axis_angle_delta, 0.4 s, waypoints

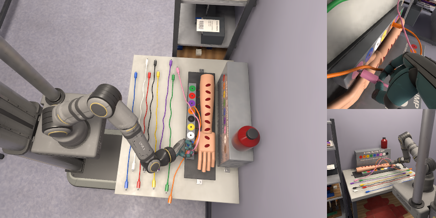R 593 -37 895, 87 -15 -47, 17 98 0, 0, tips 14 32 90, 16 46 91, 5 37 53. Base. Camera 483 -229 1901, -4 35 -94, 100 8 -1

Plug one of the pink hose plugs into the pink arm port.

position: -0.6 -0.1 -0.2; rotation: -0.65 0.74 -0.17 0.2; thumb: 0.2 1.0 -0.6; index: 0.1 -1.0 -0.5; middle: 0.0 0.0 0.0
base: 0.0 0.0 0.0
